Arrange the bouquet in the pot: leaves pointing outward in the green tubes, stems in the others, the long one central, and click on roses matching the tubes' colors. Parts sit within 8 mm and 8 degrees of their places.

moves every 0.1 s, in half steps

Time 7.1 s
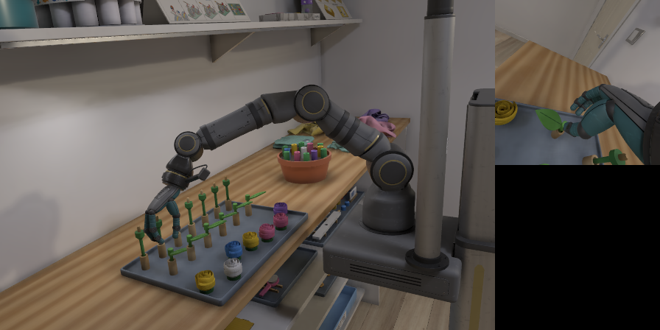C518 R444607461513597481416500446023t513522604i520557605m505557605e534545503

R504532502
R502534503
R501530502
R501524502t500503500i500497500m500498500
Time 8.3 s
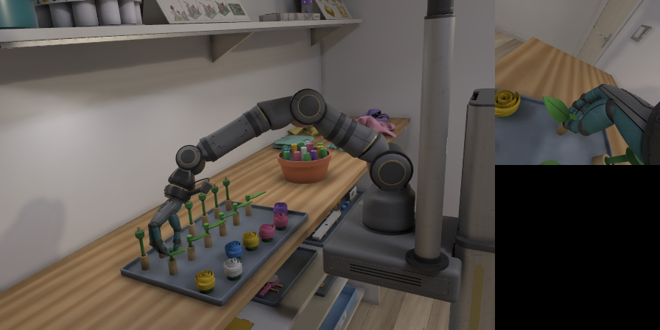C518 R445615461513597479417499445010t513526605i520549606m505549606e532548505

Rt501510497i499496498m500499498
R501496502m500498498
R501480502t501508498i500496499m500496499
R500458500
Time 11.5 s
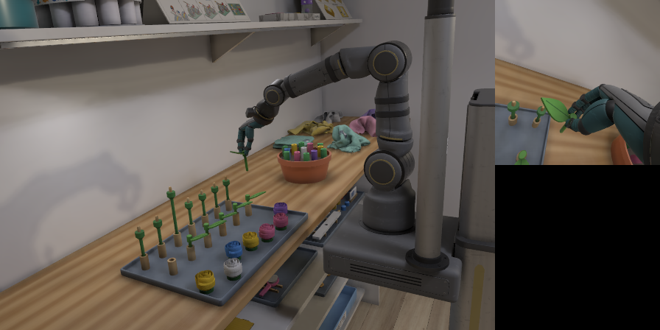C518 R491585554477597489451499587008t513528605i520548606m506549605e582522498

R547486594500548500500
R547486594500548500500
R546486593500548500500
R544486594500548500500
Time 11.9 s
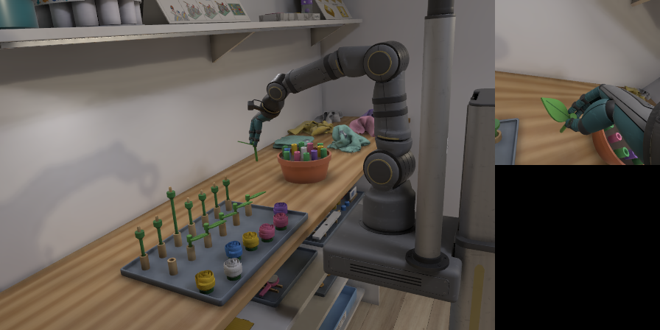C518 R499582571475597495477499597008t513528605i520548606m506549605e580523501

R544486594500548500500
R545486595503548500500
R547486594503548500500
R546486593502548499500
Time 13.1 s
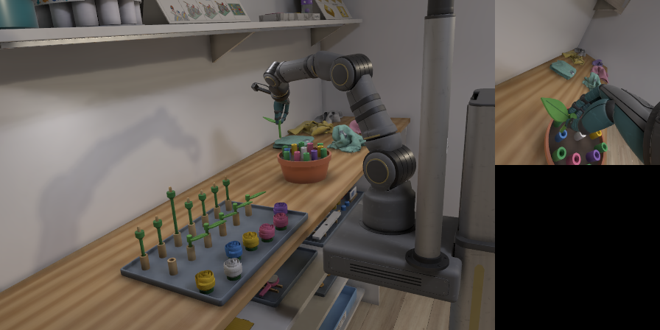C518 R523577618480597516558499582008t513528605i520548606m506549605e564530523

R525520553500526500500
R521528544502520499500
R512528528502512499500
R507526517
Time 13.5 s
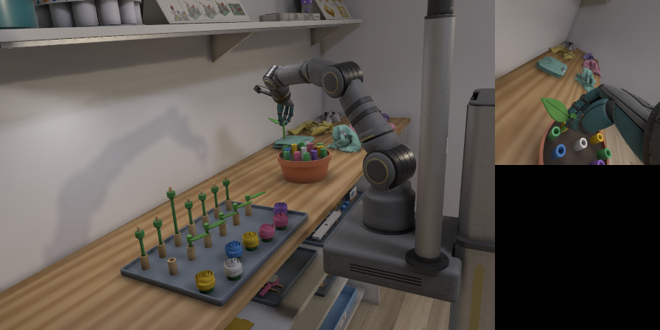C518 R527581627482597519568498573008t513528605i520548606m506549605e561535530

R502520506500502500500
R501516502
R500514500
R500512500
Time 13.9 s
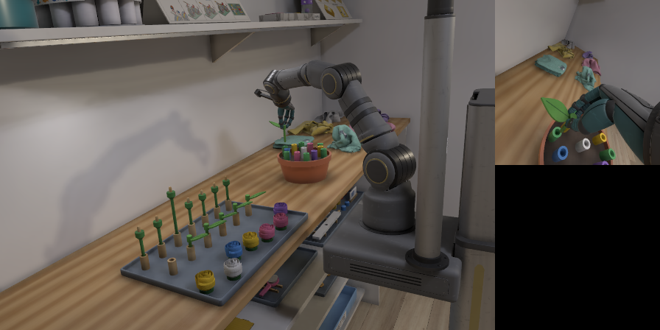C518 R527584627482597519569498572008t513528605i520548606m506549605e560536531

R500510500
R500506500
R500504500
R500504500
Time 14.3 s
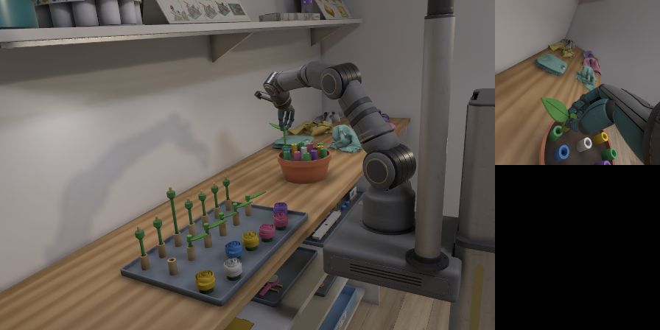C518 R527586627482597519569498572008t513528605i520548606m506549605e560536531

hold
hold
hold
R497502500506508501500
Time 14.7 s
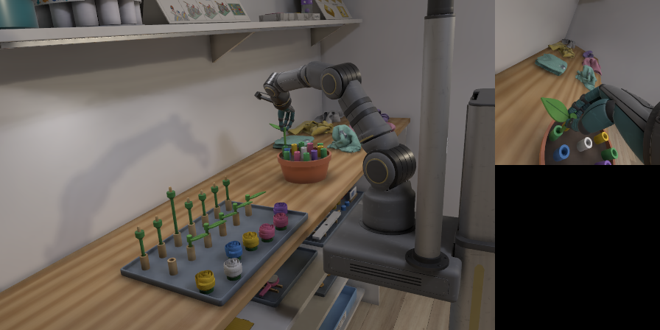C518 R527586627482597519569498572008t513528605i520548606m506549605e560536531

R496504501511514502500
R496510501511514502500
R498514501
R500516500
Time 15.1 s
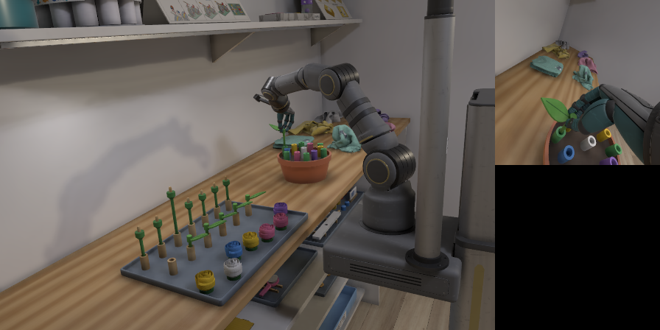C518 R527588628483595526574495567008t513528605i520548606m506549605e559536530

R500516500
R500514500
R501512502
hold
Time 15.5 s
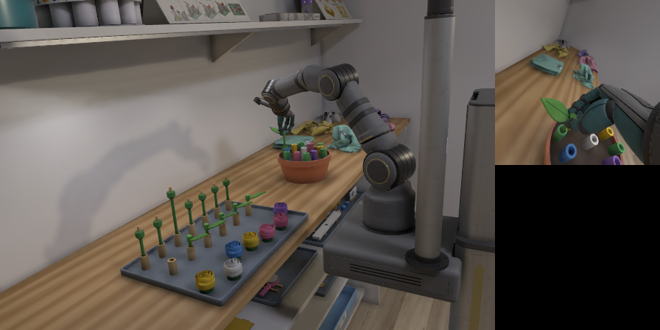C518 R527590628483595526574495567008t513528605i520548606m506549605e558536530

hold
hold
R500506500
R500514500500502500500
R500524500
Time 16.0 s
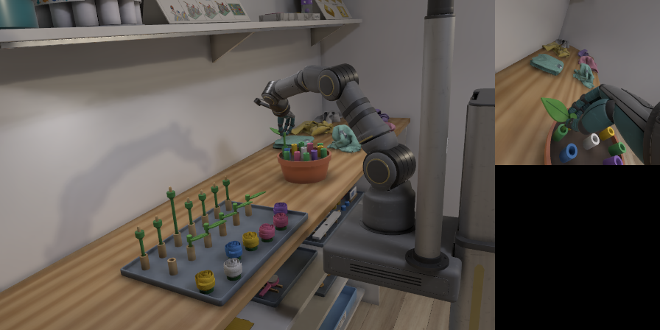C518 R527591628483595526574495567008t513528605i520548606m506549605e558536530

R500530500
R500532500
R500528500t501504499i500498499m499498499
R500520500t500501500i500499500m500499500
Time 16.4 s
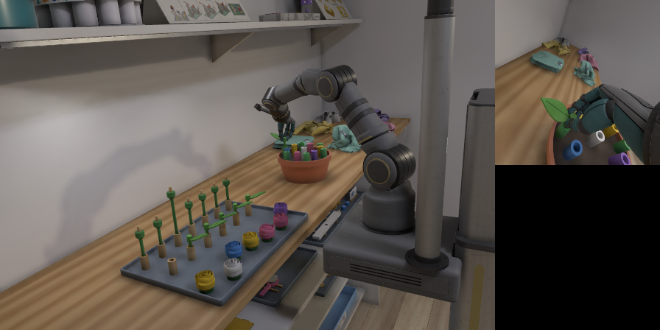C518 R527596628483595526574495567008t513528605i520548606m506549605e557537531

R500512500t500499500i500501500m500501500
Rt500499500i500501500m500502500
R500498500t500498500i500502500m500502500
R500482500t500498500i500503500m500503500
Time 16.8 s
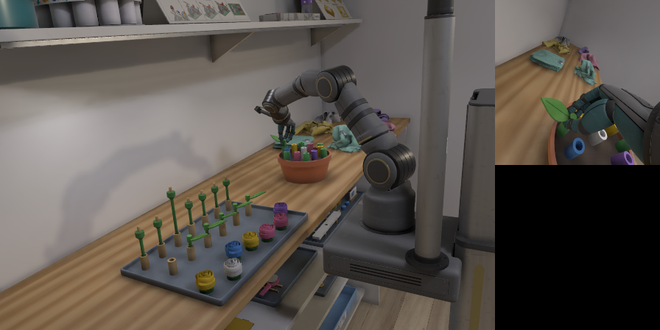C518 R527598627483595526574495567011t513526605i521549606m505551605e557537531

R500464500t500495500i499507500m500505500
R494454495i499508500m500505500
R485456486499498498500m500504500
R464466462497494495500i500502500
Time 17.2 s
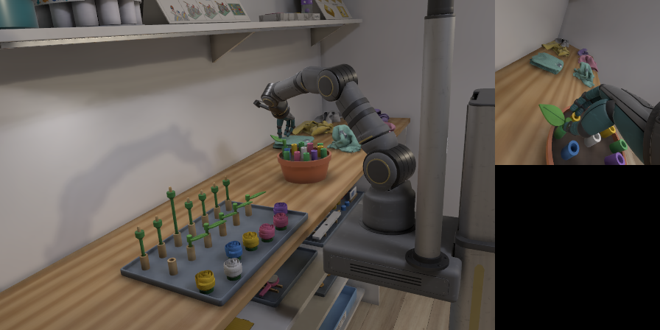C518 R526592627483595526574495567021t513522605i520556606m506556605e557536530

R443478440491490491500
R427492417489486488500
R418504404488482486500e489492474
R416512395488480486500
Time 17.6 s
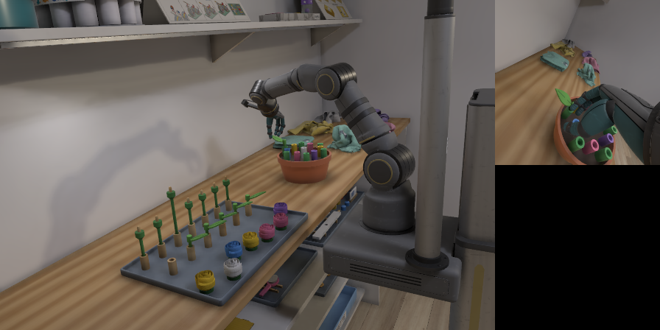C518 R515589614487597520569494572023t513522605i520557606m506557605e556535525

R419516391486480488500
R423516388486480488500
R428516384487480485500
R433516381487480485500
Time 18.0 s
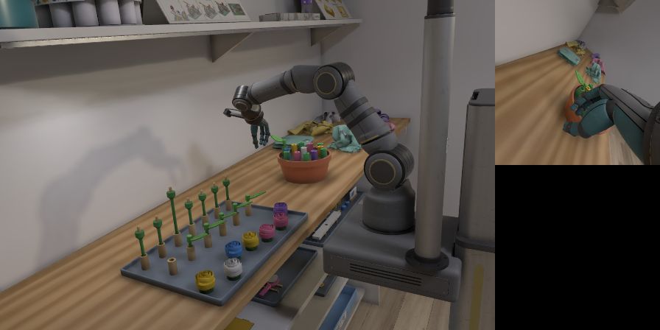C518 R501592594493599511559495581023t513522605i520557606m506557605e553534520

R439516379489482484500
R444518378490482485500
R447518376490480485500
R452518372490480485500
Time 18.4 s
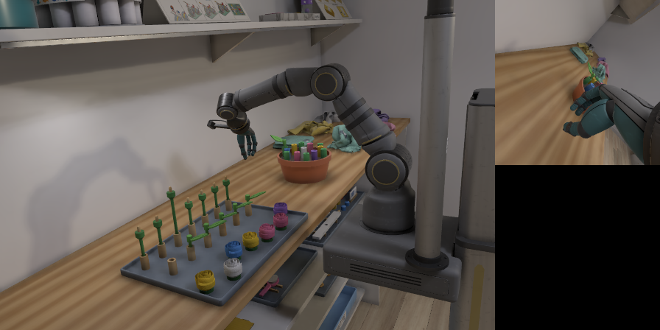C518 R491595573502600505549495587023t513522605i520557606m506557605e550534515

R458516371489480484500
R464516369489482484500
R470516370489482484500
R475516374491482484500
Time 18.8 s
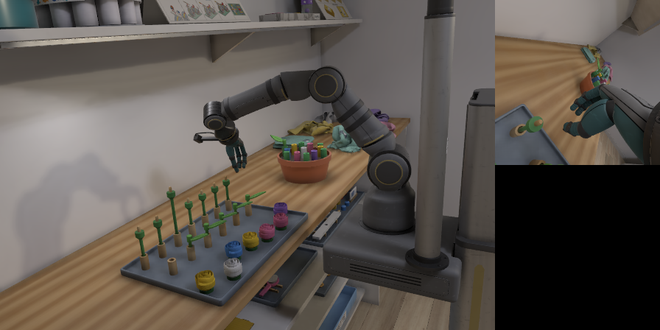C518 R484598550511599499538497592023t513522605i520557606m506557605e547535509

R482516381491482484500
R486516393492484486500
R491514406494486487500e486510483
R493516424496490491500
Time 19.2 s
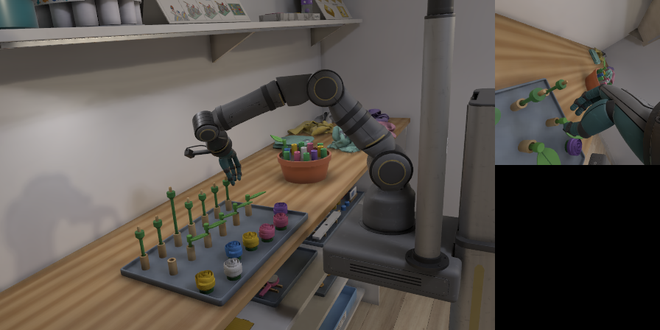C518 R481601530520598497528498596023t513522605i520557606m506557605e544536505

R496514439495492493500
R498516460
R499516474
R501516487
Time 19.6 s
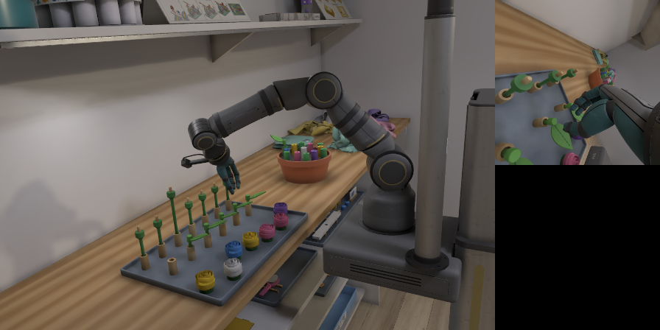C518 R481604521523597496525499597023t513522605i520557606m506557605e542537503

R500514497
R501512502
R500510503
R501508502
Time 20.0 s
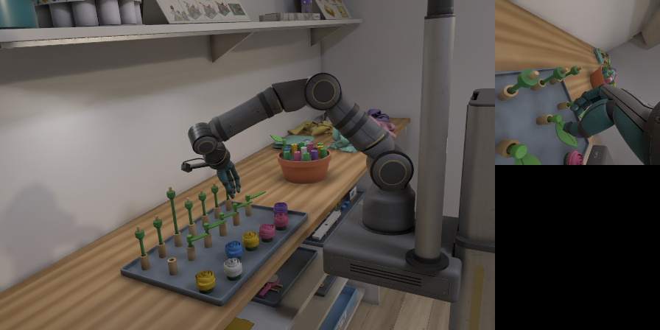C518 R481606521523597495525499597023t513522605i520557606m506557605e541538503

R501506502
R501504502
hold
R501502502
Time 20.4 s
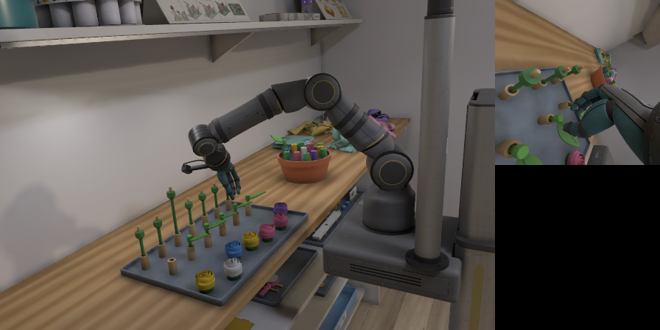C518 R481607521523597495525499597023t513522605i520557606m506557605e541538503

hold
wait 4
R500498503
R501498504
hold
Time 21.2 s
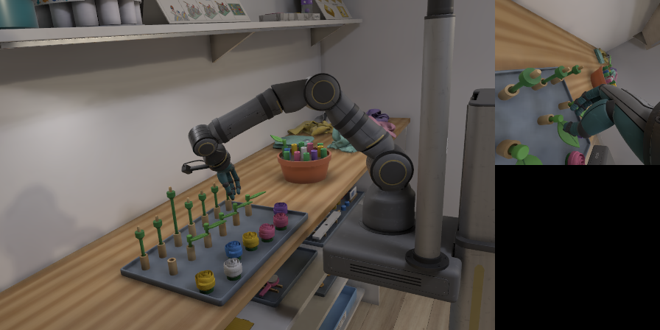C518 R481607521523597495525499597023t513522605i520557606m506557605e541538503

hold
hold
R500510500500498500500
R498522501499498498500
R498534501
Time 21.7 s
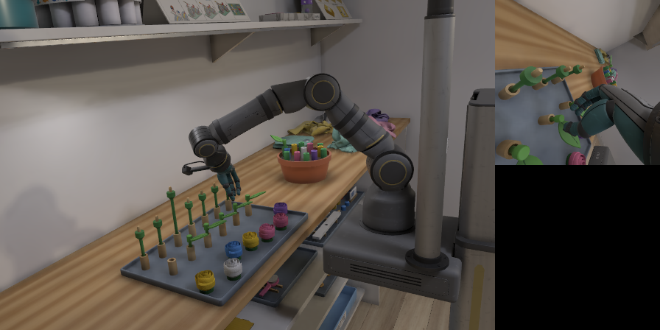C518 R481609521523597496524499597023t513522605i520557606m506557605e541538503

R500536503
R501532502
R501524502t500505500i500495500m500497500
R501516502t500507500i500493500m500495500
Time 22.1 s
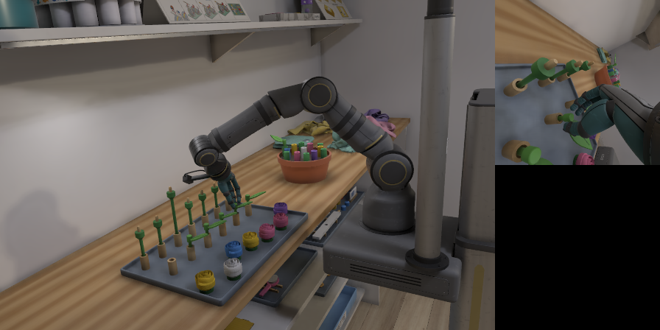C518 R481614521524597495524499597021t513522605i520556606m506557605e539540503

Rt500507499i500493499m500495500
R501504502t500507499i500492499m500495500
Rt500506500i500493500m500495500
Rt500500499i500499500m500495500
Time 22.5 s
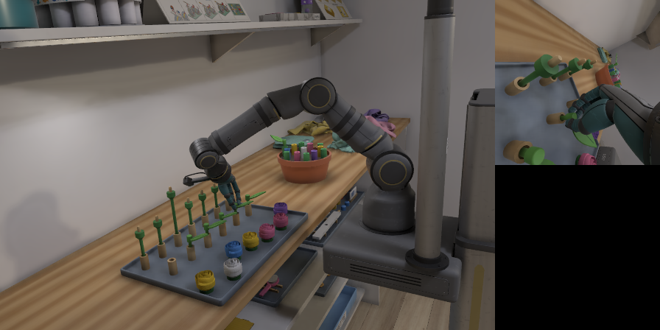C518 R481616521523597495524499597009t513528605i521549606m506550606e539540503

hold
Rt501507498i499494498m500498499
Rt501511497i499493498m500498498
hold
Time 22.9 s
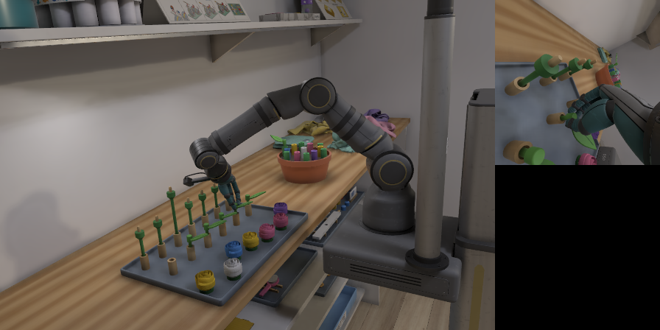C518 R481616521523597495524499597007t513529604i521548606m506549605e539540503

R501496502t500509498
R501480502
R501460502
R501440502
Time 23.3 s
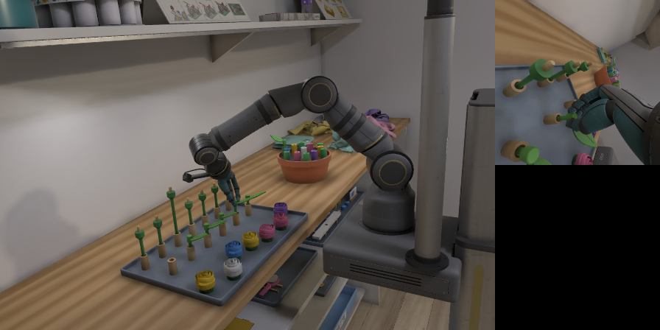C518 R481612521523597495524499597007t512529605i521548606m506549605e539539503

R501432504
R505434518t502507498
R514442537t502506498
R528452568
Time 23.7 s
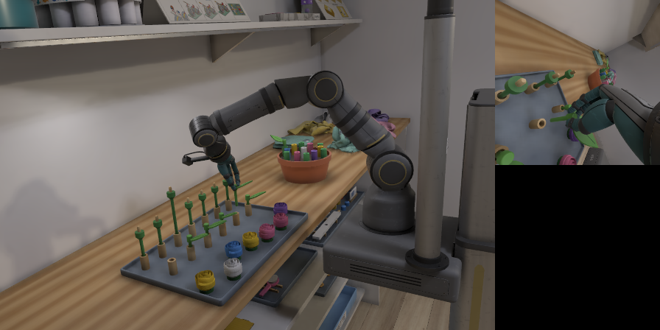C518 R482601524523597495524499597007t512529605i521548606m506549605e543536503

R541460593502502499500
R552468612
R558474618
R564476619499502498500
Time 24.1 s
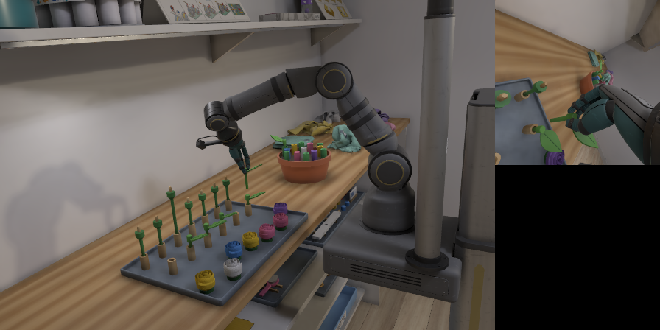C518 R489596540524597496525498597007t513529605i521548606m506549605e550532507

R568478618
R573478615499502498500
R577480612502502499500
R581478609502502499500t502508498
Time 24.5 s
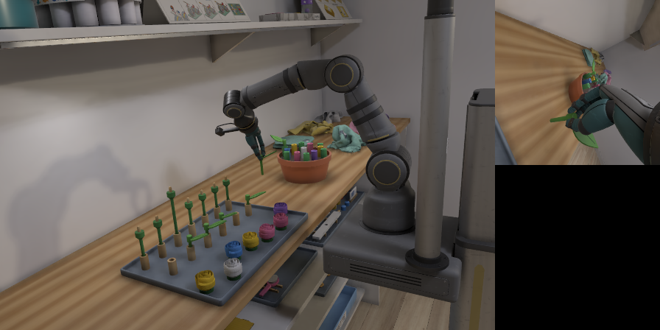C518 R504592562524597495526499597007t513529605i521548606m506549605e558529510

R585478607502502499500
R590478603
R593478598502502499500
R597478593
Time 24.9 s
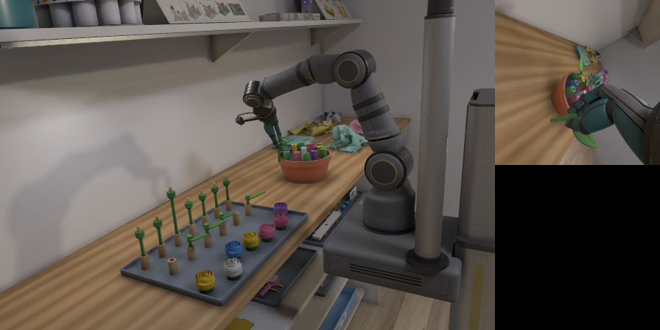C518 R517589578525597495527498596007t513529605i521548606m506549605e564526511

R600478591500502500500
R604478586500502500500
R606478582
R603480574500502497500
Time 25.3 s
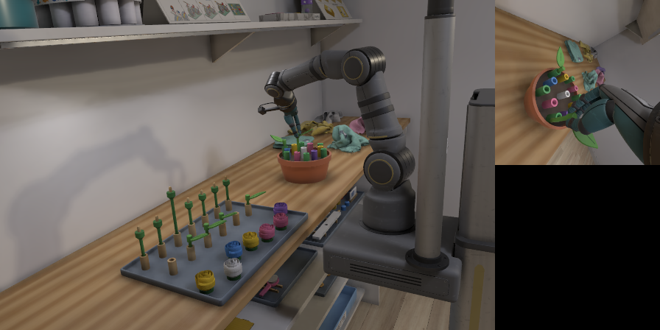C518 R537584594525597494528499596007t513529605i521548606m506549605e570525512

R599482568
R589486557500502497500t502509498i498494498
R581488549502502499500
R568494538
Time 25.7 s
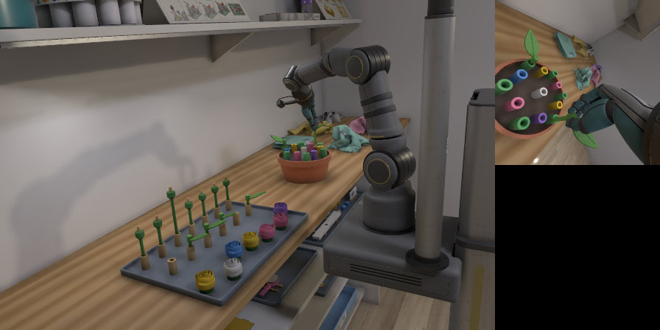C518 R553582604526596494529498596007t513529605i520548606m506549605e573525513

R553498531
R539504521
R525508514
R513512508
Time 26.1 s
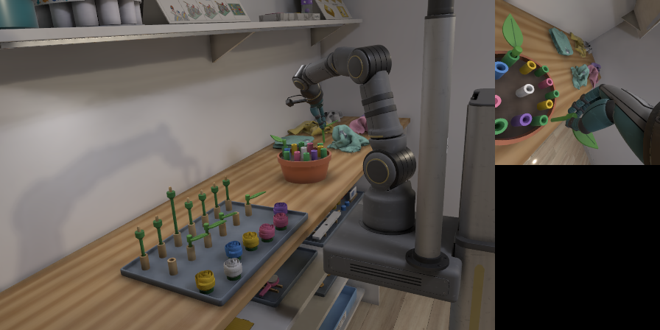C518 R560583607526596494529498596007t513529605i520548606m506549605e574525513

R504514502
R498512501
R498510501
R498510501
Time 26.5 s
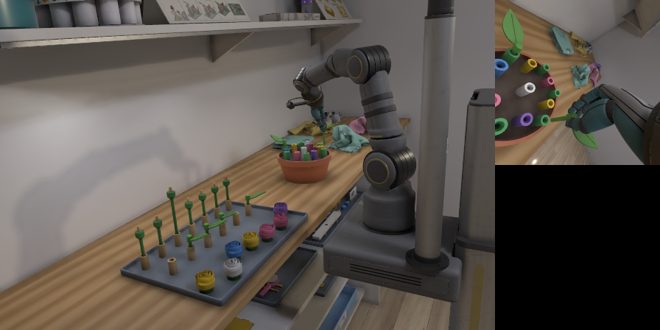C518 R560585608526596495529497596007t513529605i520548606m506549605e574525514

R500508500
R500506500
hold
R498502501
hold
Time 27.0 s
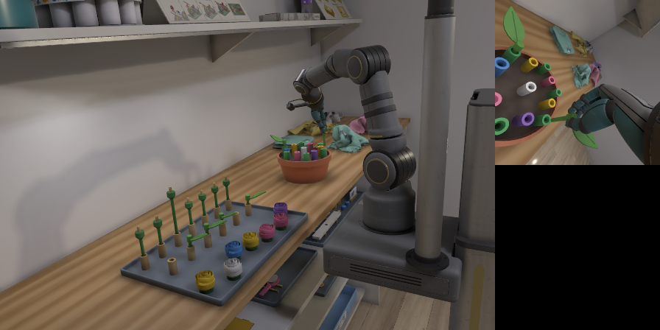C518 R560586608526596495529498596007t513529605i520548606m506549605e574525514

hold
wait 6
R500502500499498508500
R500506500498496514500
R500510500498496514500
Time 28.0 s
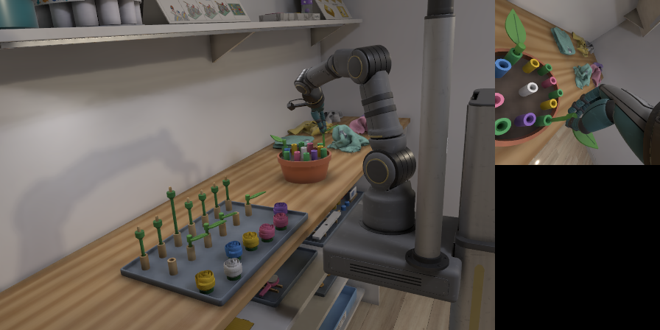C518 R560586608522597494528499596007t513529605i520548606m506549605e574525514

R501514502
R501516502
R500516500
R498514501
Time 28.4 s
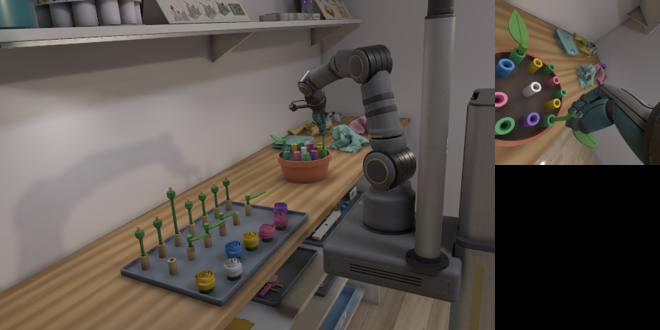C518 R560589608519598494528501596007t513529605i520548606m506549605e575525514

R498510501
R498508501
hold
hold
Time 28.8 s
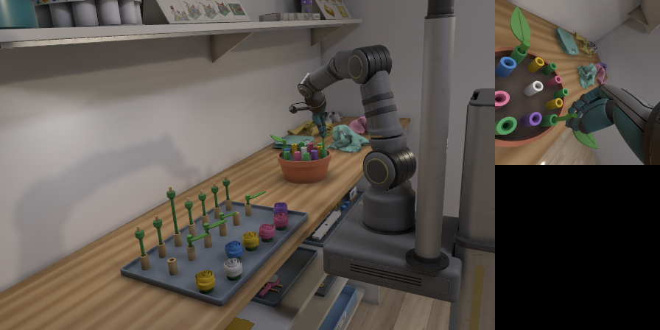C518 R560591608519598494528501596007t513529605i520548606m506549605e575525514

hold
R500508500500502500500
R500516500
R500526500
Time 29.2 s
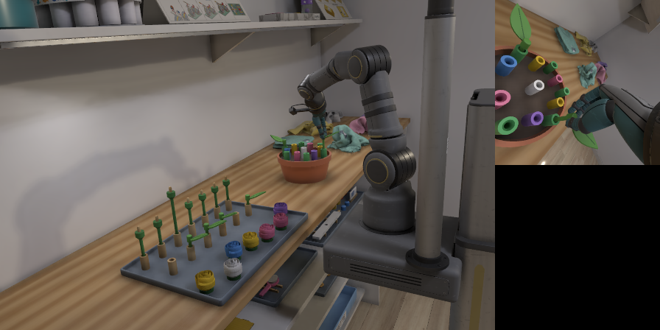C518 R560592607519598494528501596007t513529605i520548606m506549605e574525514

R500532503500502500500
R500530503
R498526501t501507498i499495499m499498500
R500518500t500502500i500498500m500499500
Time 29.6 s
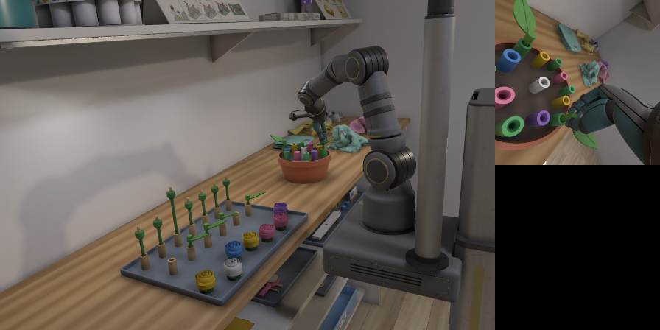C518 R560597608519598494529501596007t513529605i521549607m505549606e573525515

R500512500t500499500i500501500m500501500
Rt500499500
R500500500t500498499i499502499m500502499
R500484500t500498500i500503500m500503500
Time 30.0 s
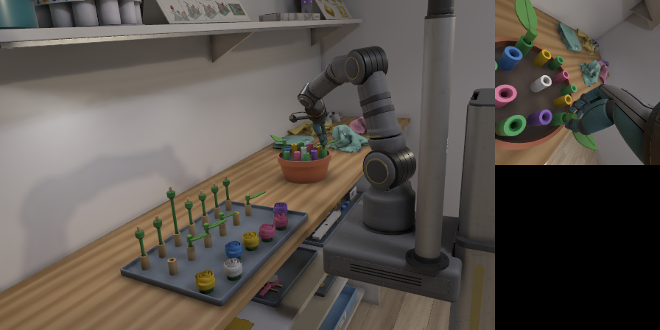C518 R560598608519598494529501596011t513527605i520550606m506551605e573526516

R498466501t500495500i500507500m500506500
R492454499t500494499i500507499m500506500
R483456493499500498500t500496499m500504500
R456466479498498497500
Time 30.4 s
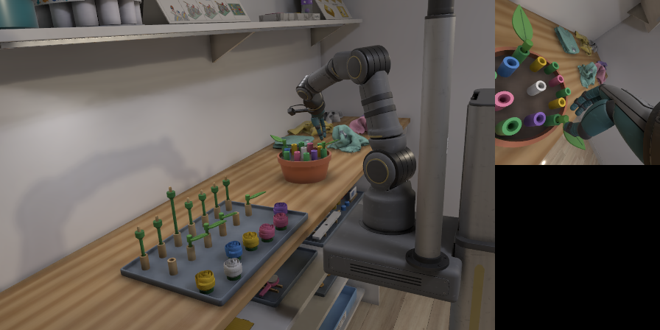C518 R558591607519598494529501596023t512522604i520557605m506557605e574525514

R430480466
R404494450498496494500
R391506439498496494500i500499500
R388514432499496491500
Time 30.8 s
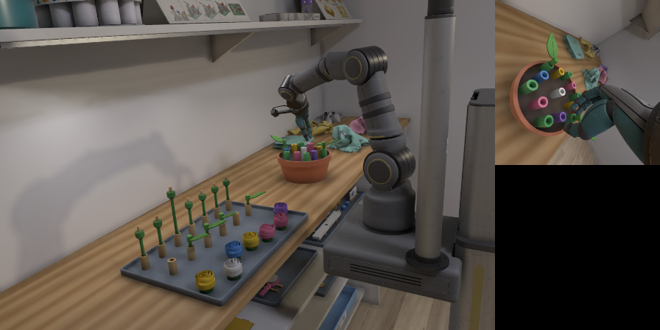C518 R542590598523597493527501596023t512521604i520557605m506557605e571525513

R389516426499496491500
R392518419499494491500
R394518415497494492500
R399520412497496492500e465512503
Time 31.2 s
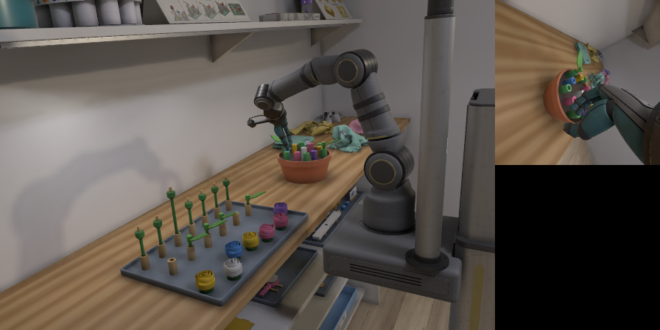C518 R524593584528596493524500597023t512521604i520557605m506557605e566526513

R404520409497496492500
R408518403499496491500
R414518399499496491500
R418518394498496494500
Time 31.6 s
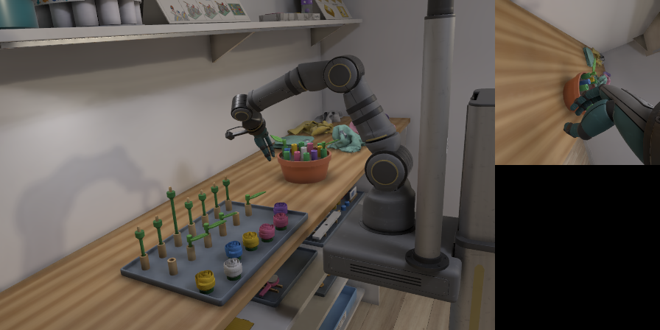C518 R508596568533594493522499598023t512521604i520557605m506557605e558529513

R424518392498496494500
R431518395498494494500
R440518400497496492500
R448516409498496494500
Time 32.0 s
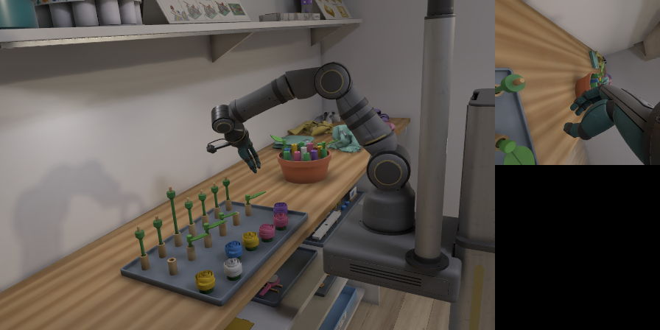C518 R496600550537593493519500598023t512521604i520557605m506557605e551532510

R459516421498498494500
R468516434499498496500
R476516448
R485516464499498498500
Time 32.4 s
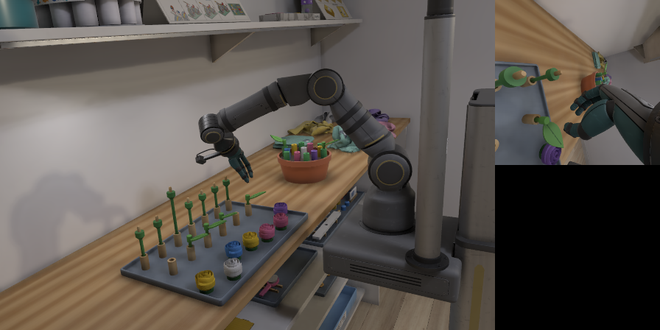C518 R490602538539592494518499598023t512521604i520557605m506557605e545536508

R489514478
R495514489
R498514497
R500512500
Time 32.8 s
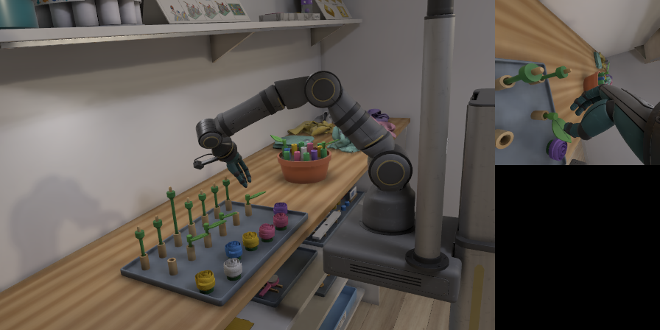C518 R489605536540592494517499598023t512521604i520557605m506557605e543537507

R501510502
R501508502
R501508502
hold
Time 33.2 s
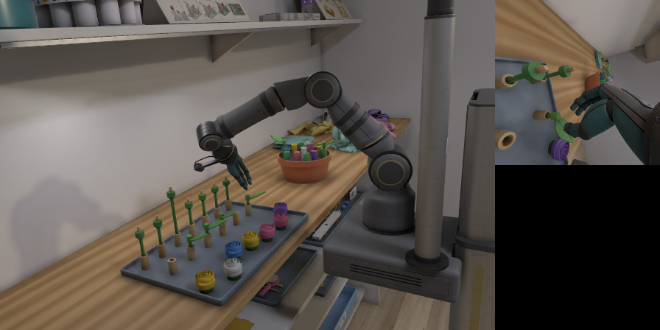C518 R489607536540592493517500598023t512521604i520557605m506557605e543537507

R501504502
hold
hold
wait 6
R501510504
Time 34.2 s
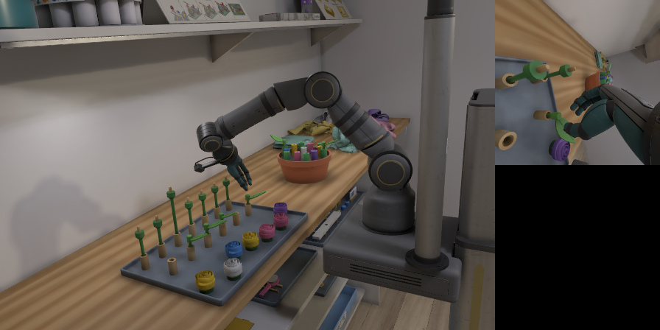C518 R490607536540592493517500598023t512521604i520557605m506557605e543537507

R501522504
R501534504
R501538502
R500534500
